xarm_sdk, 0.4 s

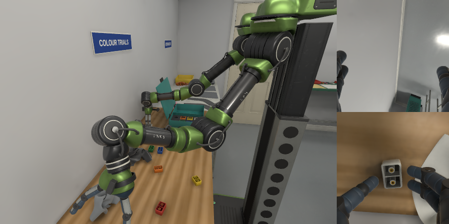R 699 -199 898, 0 0 -100, -20 98 0, 41, tips 0 -30 145, 12 29 146, -12 29 146. L 531 686 1059, 33 34 -88, -94 6 -33, 126, tips 0 75 145, 12 -74 147, -12 -74 147. Base. Camera 291 955 1494, 20 -90 -38, -98 -21 0
right.set_servo_cartesian([698.7, -199.0, 897.5, -179.9, 0.0, -168.7])
right.set_gripper_position(277)
right.move_thumb(0.0, -29.6, 144.9)
right.move_index(11.5, 28.6, 146.1)
right.move_middle(-11.5, 28.6, 146.1)
left.set_servo_cartesian([531.5, 685.9, 1058.9, -159.2, 20.1, -86.4])
left.set_gripper_position(850)
left.move_thumb(0.0, 75.2, 145.4)
left.move_index(11.5, -74.1, 146.5)
left.move_middle(-11.5, -74.1, 146.5)
base.move(0.0, 0.0, 0.0)

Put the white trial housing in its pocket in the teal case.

right.set_servo_cartesian([699.3, -198.9, 884.5, -179.8, 0.3, -168.7])
right.set_gripper_position(279)
right.move_thumb(0.0, -29.9, 145.0)
right.move_index(11.5, 28.9, 146.2)
right.move_middle(-11.5, 28.9, 146.2)
left.set_servo_cartesian([531.3, 685.9, 1059.0, -159.2, 20.1, -86.4])
base.move(0.1, 0.0, 0.0)
